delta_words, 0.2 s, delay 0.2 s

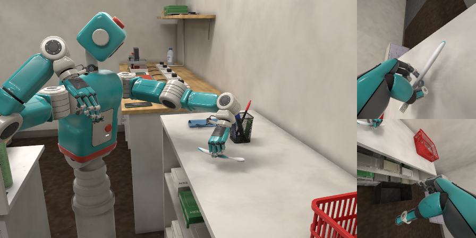R -215 215 679, 0 100 0, 83 0 -56, 63, tips 10 -8 81, 14 69 82, 3 70 83, -8 70 80, -19 69 68. L 113 386 803, 12 99 -9, 61 0 79, 2, tips 12 -20 71, 13 -34 72, 4 -29 43, -7 -28 39, -14 -26 35. Camera 409, 0 32 95, 100 0 0

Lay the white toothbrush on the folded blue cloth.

R right 0 tipaway 0 L left 1 up 4 away 3 tipaway 0 close 2t501496499i501505497m500500500r500500500l500500500
